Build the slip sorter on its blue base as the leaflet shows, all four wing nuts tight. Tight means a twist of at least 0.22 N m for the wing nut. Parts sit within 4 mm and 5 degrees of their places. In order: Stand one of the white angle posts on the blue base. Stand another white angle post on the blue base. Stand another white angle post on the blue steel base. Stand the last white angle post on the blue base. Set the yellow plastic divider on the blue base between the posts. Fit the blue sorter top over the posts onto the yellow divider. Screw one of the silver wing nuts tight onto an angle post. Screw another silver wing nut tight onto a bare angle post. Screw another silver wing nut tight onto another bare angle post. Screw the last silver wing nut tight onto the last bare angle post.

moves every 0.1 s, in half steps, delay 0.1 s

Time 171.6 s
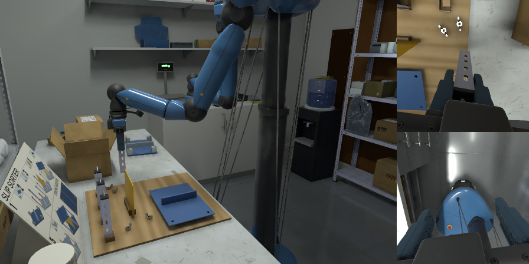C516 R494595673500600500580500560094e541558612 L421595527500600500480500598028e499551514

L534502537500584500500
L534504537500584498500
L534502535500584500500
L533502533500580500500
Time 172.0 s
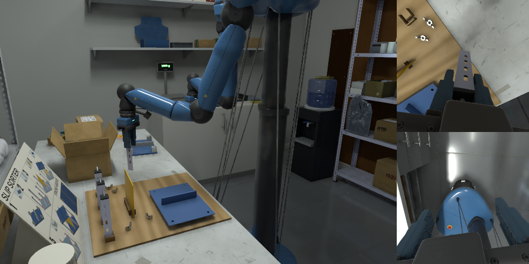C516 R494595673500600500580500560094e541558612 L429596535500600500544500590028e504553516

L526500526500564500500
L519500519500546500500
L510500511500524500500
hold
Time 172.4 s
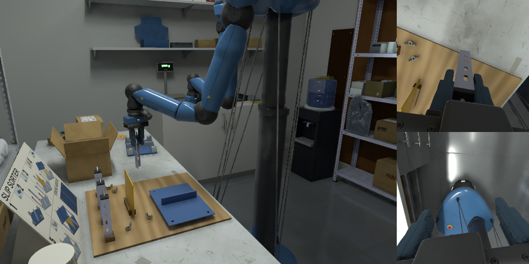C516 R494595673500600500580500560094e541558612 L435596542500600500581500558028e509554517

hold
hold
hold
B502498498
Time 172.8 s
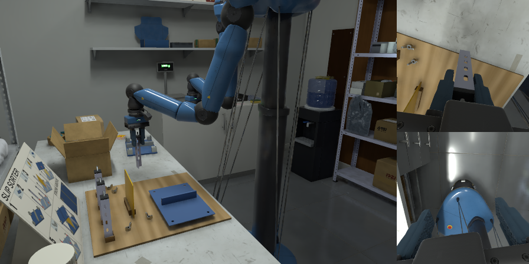C516 R494595673500600500580500560094e541558612 L435596542500600500583500556028e509554517

B506491494
B512482488
B518472481
B523463475
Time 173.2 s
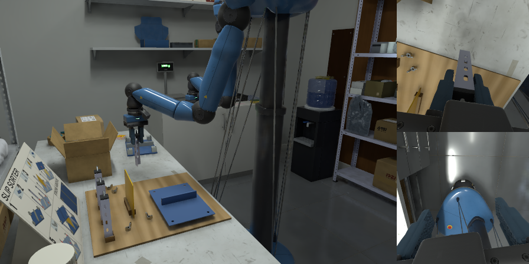C516 R494595679500600501582500558094e539558616 L431596549499600500585500553028e506554521

B528456470
B531451466
B533447464
B533445463
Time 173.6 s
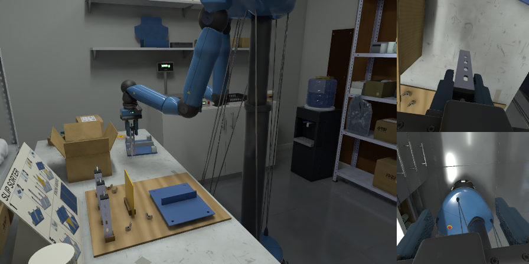C516 R494595707500600500587500550094e533558636 L418596584500600500589500545028e491554545

L502498499 B533446463
B532448464
B530452467
B527457471
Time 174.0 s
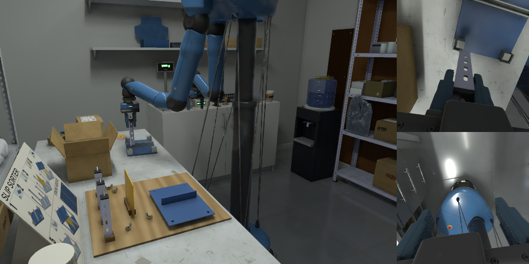C516 R497596737500600500592500540094e528558663 L409596623500600500594500535028e476554577

B523465475
B517474481
B511482487
B505492494
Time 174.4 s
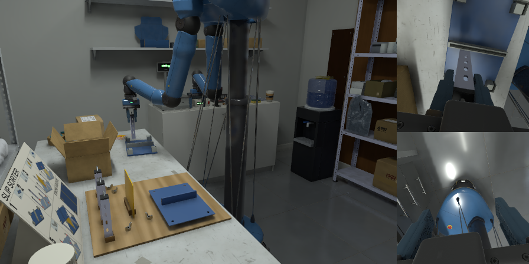C516 R501596756500600500594500533094e527558681 L404597649500600499596500528028e468554600

hold
L501498493502500499500
L500498496
hold
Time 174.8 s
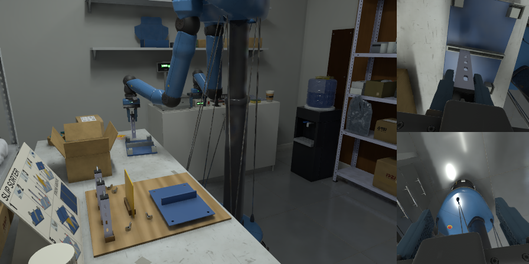C516 R502595756500600500594500533094e527558684 L405596649500600500596500528028e467554603

hold
hold
hold
hold
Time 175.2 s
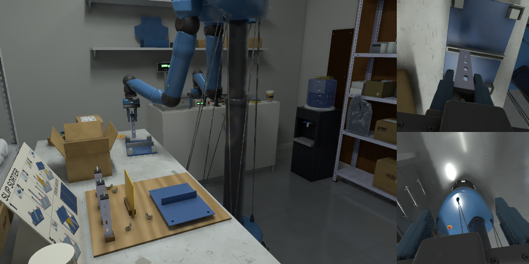C516 R501596757500600500594500533094e527558684 L404596650500600500596500528028e467554603

hold
L484502526
L465506560
L446508589
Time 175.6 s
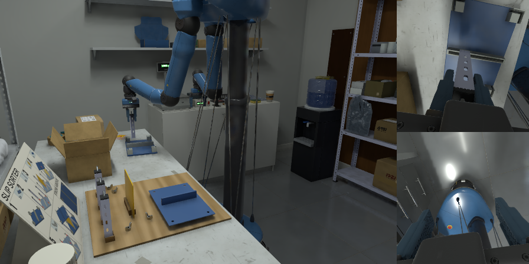C516 R502595756500600500594500533094e527558684 L402597653500600500596500528028e466553605

L436512601500498500500
L445508587
L461504561
L482500531
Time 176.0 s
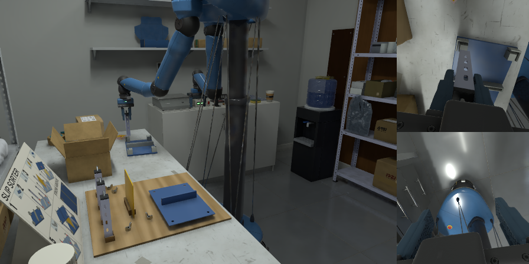C516 R501596757500600500594500533094e527558684 L390599673501600499596499528028e451543619

hold
hold
hold
hold
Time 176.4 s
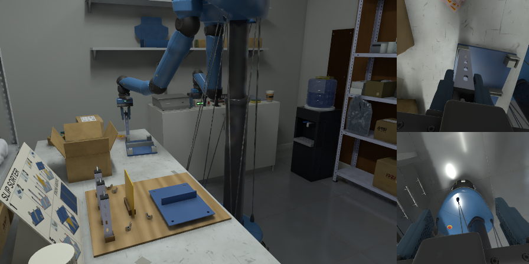C516 R502595756500600500594500533094e527558684 L389599675500600500596500528028e448540623

hold
L498500501
L498500501
hold
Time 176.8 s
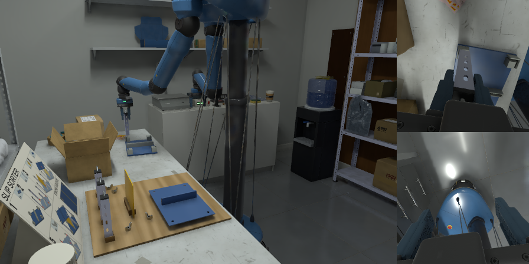C516 R501596757500600500594500533094e527558684 L388600675501600500596500528028e448540623

hold
L505502496501498502500
L505504493502498504500
L505506493
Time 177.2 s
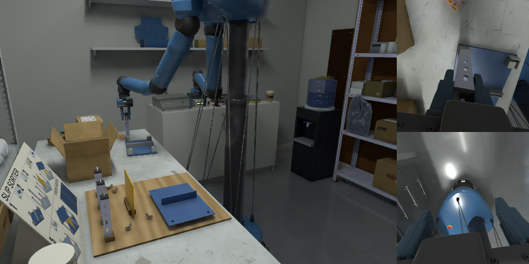C516 R501595757500600500594500533094e527558684 L389600675500600500596500529028e449540622

L505506496
L501506497
L500506500498500501500
L500504500
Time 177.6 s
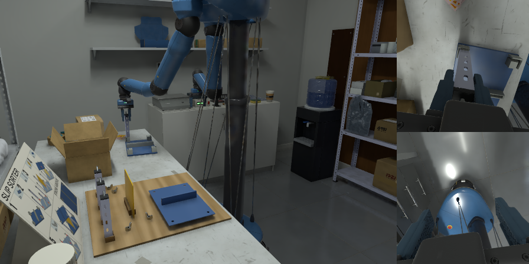C516 R501595756500600500594500533094e527558684 L389602674499600500596501529028e450542621

L500506500
L502510499
L502512499
L500516500
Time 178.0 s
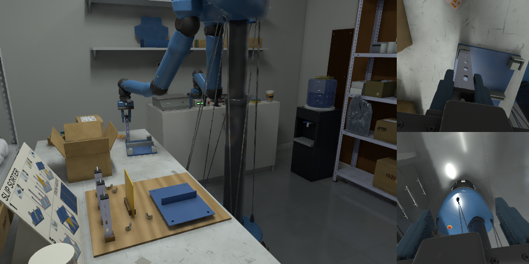C516 R501595757500600500594500533094e527558684 L389604674499600500596501529028e450542621

L500520500
L500518500
L500514500
L500510500
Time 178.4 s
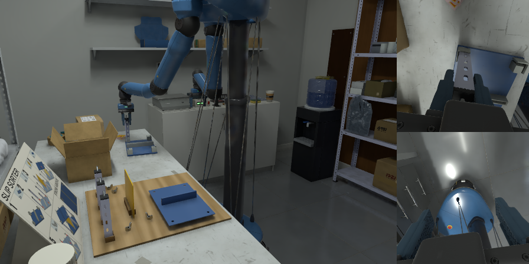C516 R501595757500600500594500533094e527558684 L389608674499600500596501529028e450541621

L500506500
L500502500
hold
hold
L500502500500500500515
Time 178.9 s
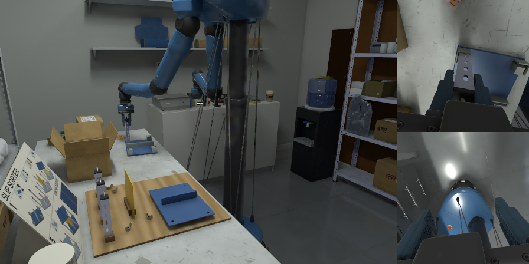C516 R502595757500600500594500533094e527558684 L389609674499600500596501529028e450541622

hold
hold
hold
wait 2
L502486499
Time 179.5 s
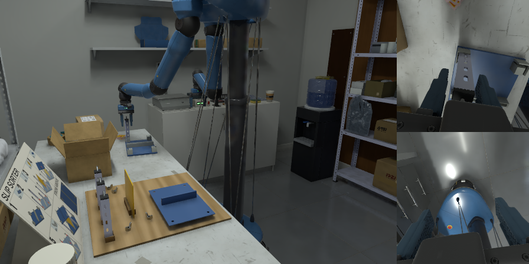C516 R501595756500600500594500533094e527558684 L389610674499600500596501529043e450541622

L502460499
L500440500
L500432500
L497428490500500500509
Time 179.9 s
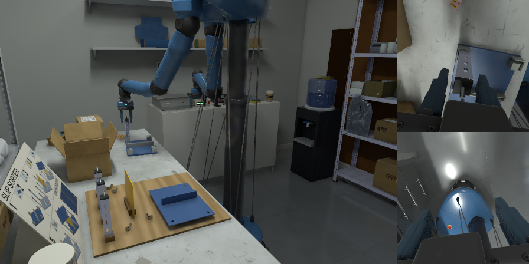C516 R501595757500600500594500533094e527558684 L389602674498600500596502529043e450542621

L492428475
L488442448499498498500
L479466417
L474482392501498497500
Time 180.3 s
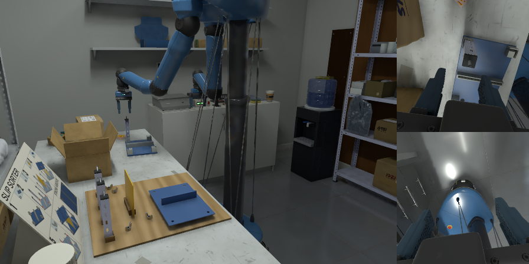C516 R501596757500600500594500533094e527558684 L388587668498600500595502530052e450543619

L470490381
L469492377499498498500
L469494377
L469496377497498499500
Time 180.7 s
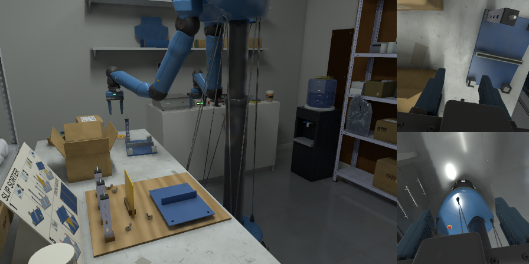C516 R501595756500600500594500533094e527558684 L381584643500600501595500531052e450547607

L469498377497496499500
L469500377
L469500377500498500500
L471500378500498500500
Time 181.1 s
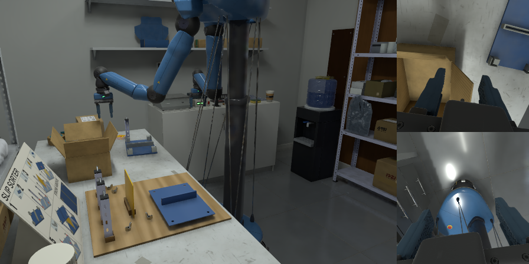C516 R501595757500600500594500533094e527558684 L375584616500600500594500533052e449548597

L473500377498498501500
L481500376498498501500
L492500375498496501500
L503500374
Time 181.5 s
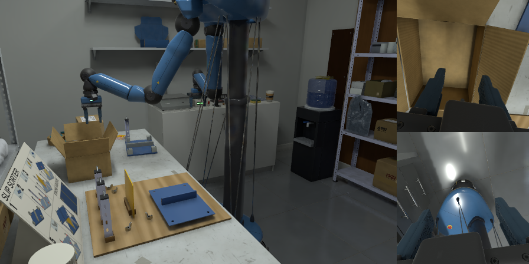C516 R501595756500600500594500533094e527558684 L369584588500600501594499534052e446547587

L514498375
L526498376500498500500
L537500379500496500500
L545500384
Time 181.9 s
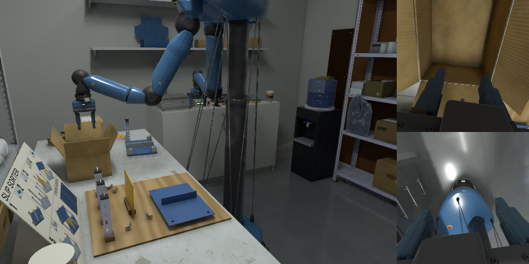C516 R501595756500600500594500533094e527558684 L372584561500600501593500536052e447547577

L552500388498498501500
L556502388
L558504387497498499500
L556508388
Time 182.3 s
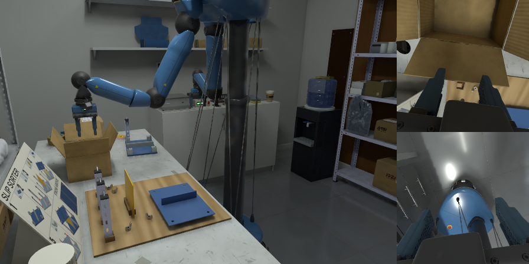C516 R501595756500600500594500533094e527558684 L383584535500600501593500538052e452548568

L554510389499496498500
L556512388
L556514388498498501500
L554516389498498501500
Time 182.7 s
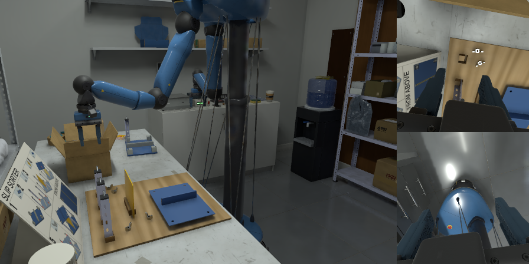C516 R501595756500600500594500533094e527558684 L396586510500600501592499540052e456547559

L554518393
L547516405
L536512429498498501500
L521508456
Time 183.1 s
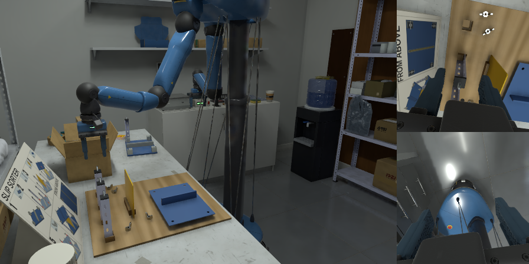C516 R502595756500600500594500533094e527558684 L408590487500600501591500540052e458544548

L507502483
hold
hold
hold
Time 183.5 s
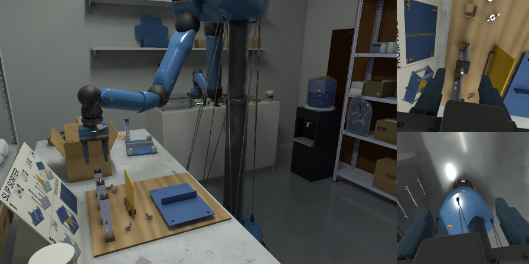C516 R501595756500600500594500533094e527558684 L411591481500600500591500541052e458542545

L498528501
L496556502499498498500
L497570504
L498570501500500500500
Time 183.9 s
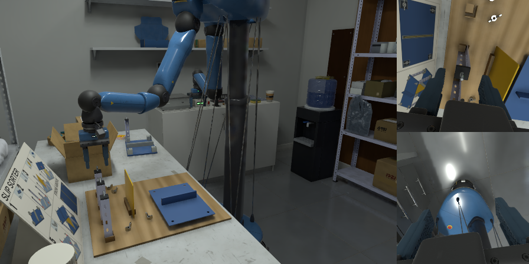C516 R502595756500600500594500533094e527558684 L410597482500600500591500542052e458542545

L500560500
L502542499
L502522499
hold
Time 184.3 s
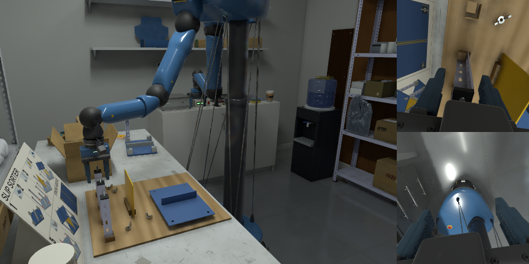C516 R501595756500600500594500533094e527558684 L410610482501600500591499542052e458542545

hold
L501498502500500500460
L501500502500500500460
L500500500500500500460
hold
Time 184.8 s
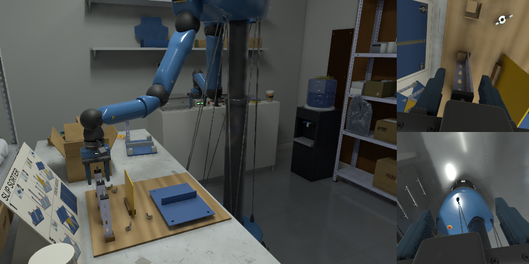C516 R501595756500600500594500533094e527558684 L410611482500600500591500542052e458542545

hold
L500500500500500500463
hold
hold
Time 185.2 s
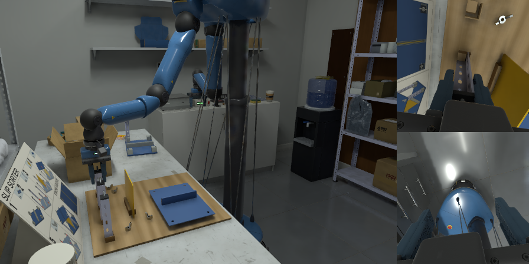C516 R501595756500600500594500533094e527558684 L410611482500600500591500542028e458542545

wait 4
L500476500
L500454500
L501440502
L502438508500498500500
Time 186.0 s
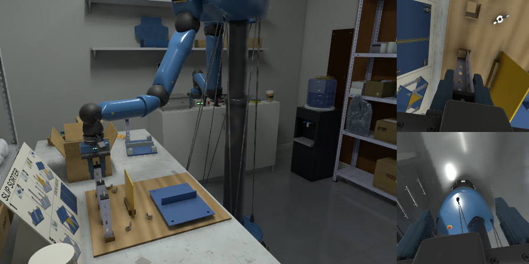C516 R501595756500600500594500533094e527558684 L410605482500600500591500542028e458543545

L504444531500494500500
L510458557502488499500
L516480583502482499500
L519496602500480500500
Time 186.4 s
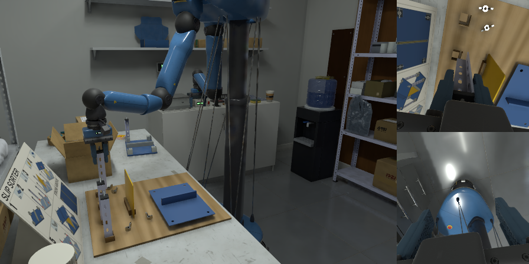C516 R501595756500600500594500533094e527558684 L412594491500600500588500548028e461546551

L523502614500478500500
L522504616502476499500
L522504616502476499500
L522504616502476499500
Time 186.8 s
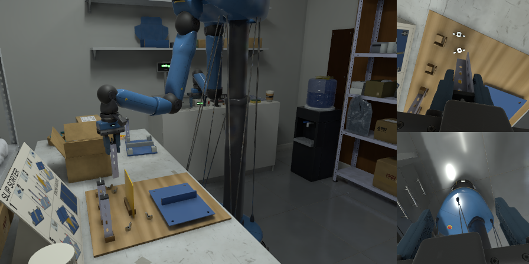C516 R501595757500600500594500533094e527558684 L416594515500600499578500562028e471554568

L522504616502476499500
L522506616500476500500
L522506618501476502500
L522504616503476501500
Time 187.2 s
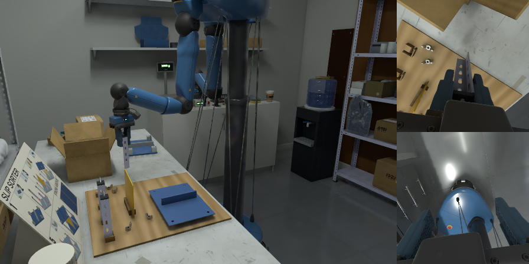C516 R501595756500600500594500533094e527558684 L421595541500600499566501575028e483558582

L516502610502476499500
L507504606502478499500
L497506606502478499500
L488506611503476501500
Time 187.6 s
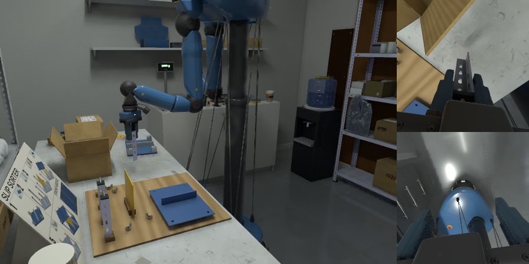C516 R502595757500600500594500533094e527558684 L424596565500600499552500586028e496558589

L489504614503476501500
L494502619503476501500
L498504619502476499500
L498504619502476499500
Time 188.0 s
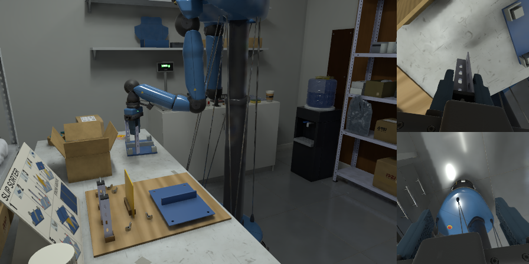C516 R501595756500600500594500533094e527558684 L422597590500600499535501594028e499558586

L498504619503476501500
L497504620503476501500
L497504620502476499500
L499504621502476499500
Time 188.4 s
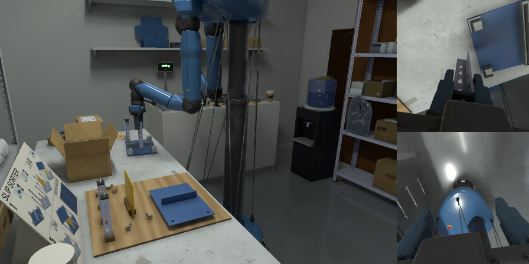C516 R501595756500600500594500533094e527558684 L421598616500600499518501598028e494558585

L499502621502476499500
L499502621502476499500
L497504622503476501500
L497504620503476501500
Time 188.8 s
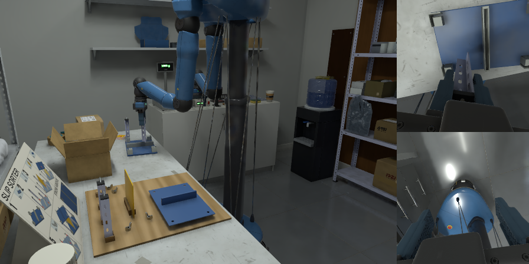C516 R501595757500600500594500533094e527558684 L421599642500600499500501600028e482558592

L498502619502476499500
L498502619502476499500
L497502617501478502500
L499502607500478500500
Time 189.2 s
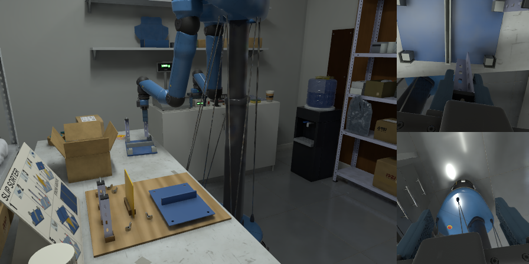C516 R501595756500600500594500533094e527558684 L421600668500600499482501598028e472555606

L499502583502484499500
L500502554503490501500
L500500527503494501500
hold
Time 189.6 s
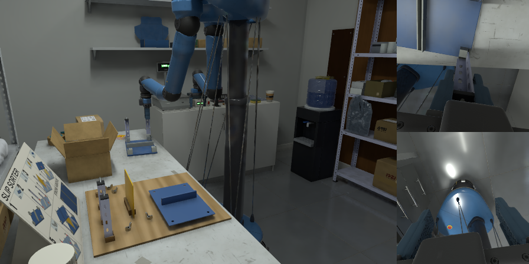C516 R501596757500600500594500533094e527558684 L420600684500600500471500596028e467549618

hold
hold
L502504499500502500500
L502506499498504501500
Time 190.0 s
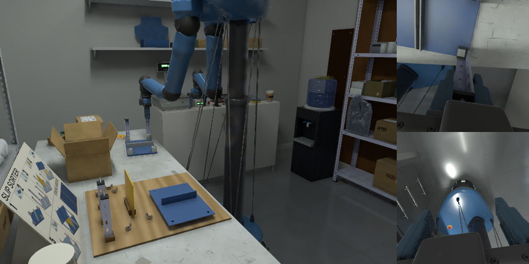C516 R501595756500600500594500533094e527558684 L420600684500600500471500596028e466549619

L501506497499504503500
L501506497
L502506499
L500506500
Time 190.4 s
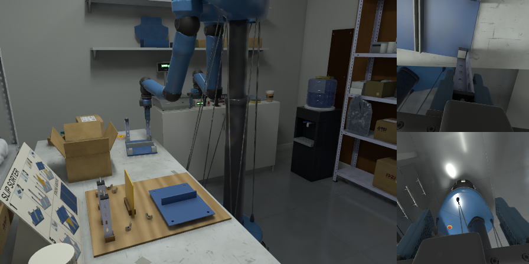C516 R501595757500600500594500533094e527558684 L421602684499600500473500596028e467550618

L500506500
L500506500
L500510500
L500512500
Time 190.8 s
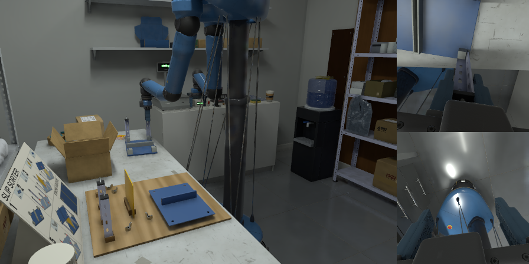C516 R501595757500600500594500533094e527558684 L421604684499600500473500596028e467550618

L500516500
L499520498
L500520500
L500514500
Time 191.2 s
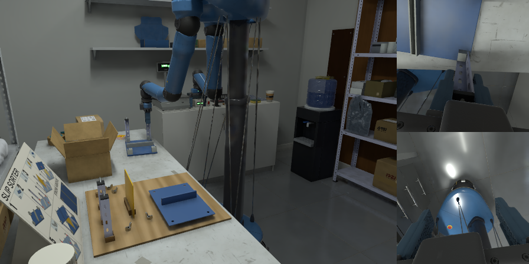C516 R501595757500600500594500533094e527558684 L421608684499600500473500596028e467550618

L500510500
L500508500
hold
hold
